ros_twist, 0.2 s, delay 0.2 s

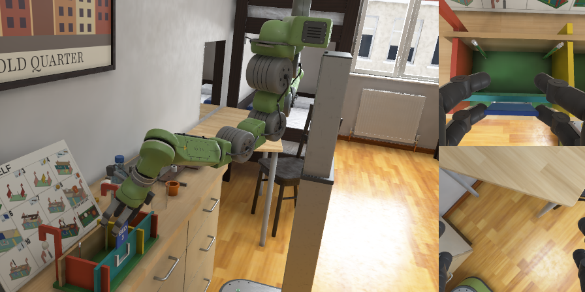R 160 -721 225, 34 -28 -90, -71 -71 -5, 126, tips 18 -74 147, 18 74 147, -18 74 147, -18 -74 147. L 368 611 158, 44 0 -90, 1 -100 0, 42, tips 19 29 147, 18 -29 146, -18 -33 147, -18 33 147. Base. Camera -92 1393 686, 24 -92 -32, -96 -28 9

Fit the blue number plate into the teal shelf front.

right_twist: {linear: {x: 0.000, y: 0.000, z: 0.000}, angular: {x: 0.00, y: 0.00, z: 0.00}}
right_gripper: {position: 0.126}
right_thumb: {thumb_x: 0.000, thumb_y: 0.000, thumb_z: 0.000}
right_index: {index_x: 0.000, index_y: 0.000, index_z: 0.000}
right_middle: {middle_x: 0.000, middle_y: 0.000, middle_z: 0.000}
right_ring: {ring_x: 0.000, ring_y: 0.000, ring_z: 0.000}
left_twist: {linear: {x: 0.001, y: -0.001, z: -0.024}, angular: {x: 0.00, y: 0.00, z: 0.00}}
left_gripper: {position: 0.042}
left_thumb: {thumb_x: 0.000, thumb_y: 0.000, thumb_z: 0.000}
left_index: {index_x: 0.000, index_y: 0.000, index_z: 0.000}
left_middle: {middle_x: 0.000, middle_y: 0.000, middle_z: 0.000}
left_ring: {ring_x: 0.000, ring_y: 0.000, ring_z: 0.000}
cmd_vel: {linear: {x: 0.000, y: 0.000}, angular: {z: 0.00}}
